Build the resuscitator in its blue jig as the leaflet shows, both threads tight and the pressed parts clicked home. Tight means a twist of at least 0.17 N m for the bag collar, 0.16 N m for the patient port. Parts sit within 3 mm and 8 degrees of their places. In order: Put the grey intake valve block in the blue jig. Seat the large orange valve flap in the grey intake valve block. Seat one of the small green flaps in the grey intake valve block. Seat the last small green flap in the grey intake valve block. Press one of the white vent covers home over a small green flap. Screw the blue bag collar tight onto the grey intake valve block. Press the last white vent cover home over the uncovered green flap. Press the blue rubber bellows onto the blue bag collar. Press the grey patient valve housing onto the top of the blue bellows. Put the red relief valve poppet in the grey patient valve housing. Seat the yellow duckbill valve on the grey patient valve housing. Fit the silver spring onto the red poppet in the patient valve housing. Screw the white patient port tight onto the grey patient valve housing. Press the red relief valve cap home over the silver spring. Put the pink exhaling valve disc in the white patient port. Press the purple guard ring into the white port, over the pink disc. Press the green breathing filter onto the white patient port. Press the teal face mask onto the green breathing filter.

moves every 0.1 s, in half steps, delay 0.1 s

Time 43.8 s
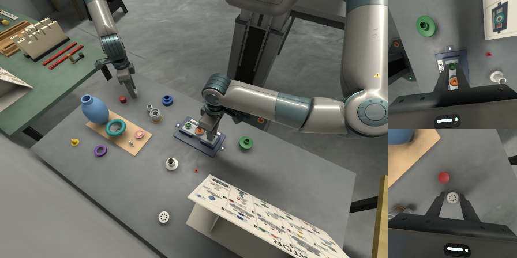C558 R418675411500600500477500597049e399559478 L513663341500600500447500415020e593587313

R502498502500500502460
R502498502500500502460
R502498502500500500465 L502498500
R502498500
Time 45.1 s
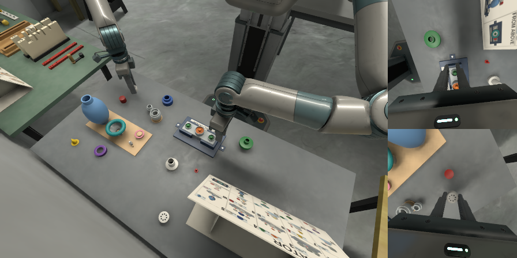C558 R425662406500600500480500598035e398555476 L526657335500600500448500415032e607582309

R596442428500510500500e500500405 L622474449
R603454425500510500500 L622476449500500500510
R607464423500510500500 L624478449
R610470420500510500500 L622478449
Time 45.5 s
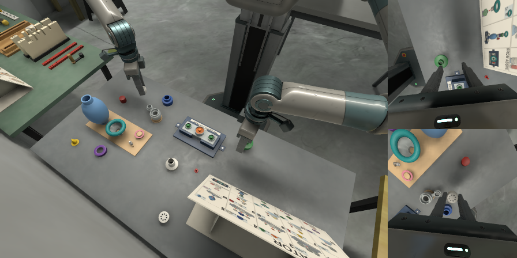C558 R441654393499600500486500599035e398556460 L546653326499600500448499415060e629575309

R610478418500510500500 L616480450
R610484420500510500500e535520369 L608482456
R610488420498510498500 L586486465
R610492420498510498500 L563490475
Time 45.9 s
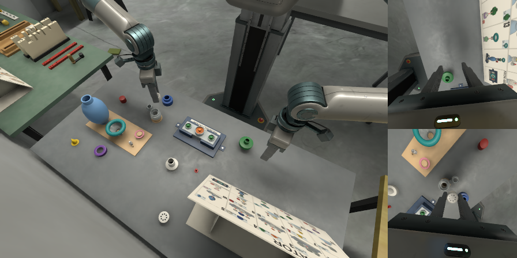C558 R459651379499600501492499600035e403560437 L564650317499600500448500415060e648568313

R610498420498510498500 L536492486
R610504420498510500500
R605514421498510500500
R599524426498510500500e576532396
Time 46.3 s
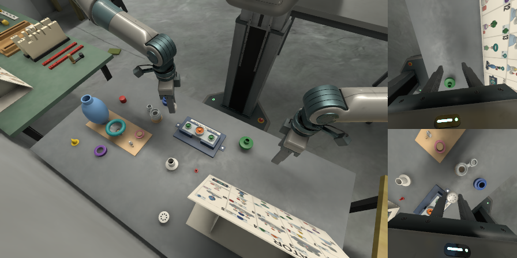C558 R475651366500600500498500600035e411564422 L569649315500600500448500415060e652566314

R581536443498508500500
R557544460498506500500
R530548479 L500498504
R513544491
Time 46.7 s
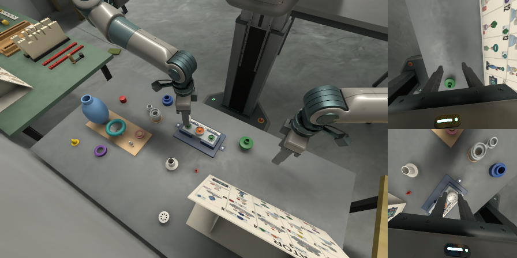C558 R489658356500600500502500600035e423571406 L569650315500600500448500415060e652566314

R504530500
hold
R500504502
R500500502
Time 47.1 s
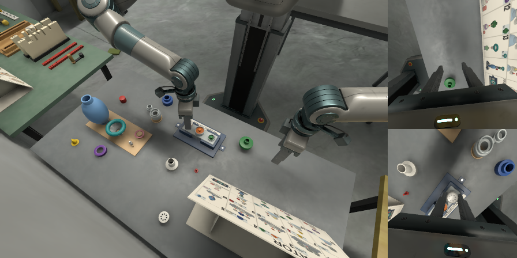C558 R489662355500600500502500600035e424573406 L569650315500600500448500415060e652566314

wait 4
R498498504 L498498504
hold
hold
R498500504
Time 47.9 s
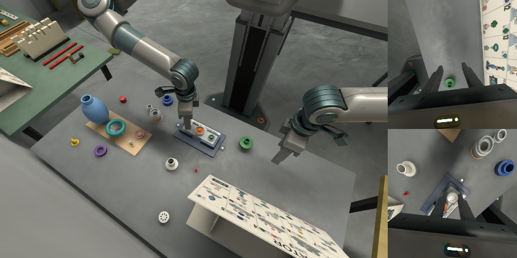C558 R489662356500600500502500600035e424573406 L568650315500600500448500415060e652566314

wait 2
R500498502
R500500502
R500502502
R500506502
R500510502
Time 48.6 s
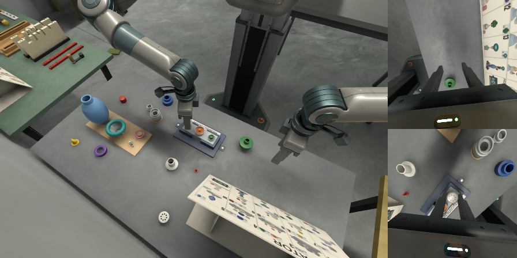C558 R489663356500600500502500600035e424573406 L568650315500600500448500415060e652566314

R500512504
R500514504
R498512502
R500516504
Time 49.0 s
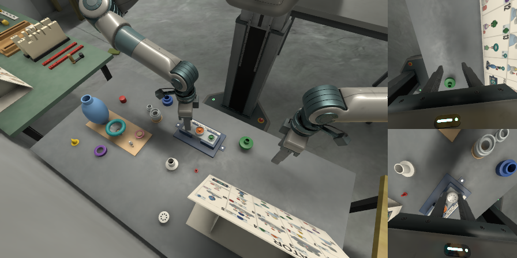C558 R489665356500600500502500600035e424575406 L568650315500600500448500415060e652566314

R500514502
R500514502
R500516502
R500500502
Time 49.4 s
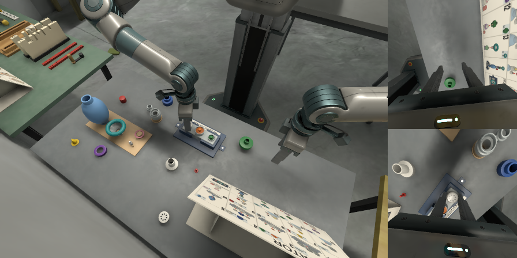C558 R489666356500600500502500600035e425575407 L569649316500600500448500415060e652566314

hold
hold
hold
hold
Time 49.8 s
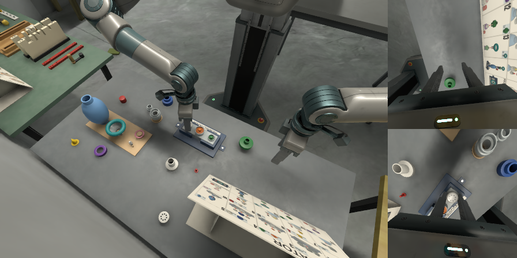C558 R489666356500600500502500600035e425575407 L568650315500600500448500415060e652567314

hold
R500500502500500500514
R500500502500500500510
R500498502
